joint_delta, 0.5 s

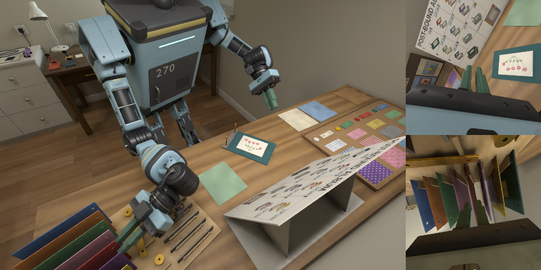R joints 54 8 0 78 -62 -96 71, 549 -505 100, 0 -93 -36, 100 0 1, 14. L joints 62 40 -44 128 -151 72 -29, 531 127 183, 76 -36 -54, -62 -13 -78, 10. Torso joints 456. Base. Camera 803 -449 600, -55 47 -69, 67 74 -3

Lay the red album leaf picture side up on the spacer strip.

R506500498516496490481486 L500501500501500500500500
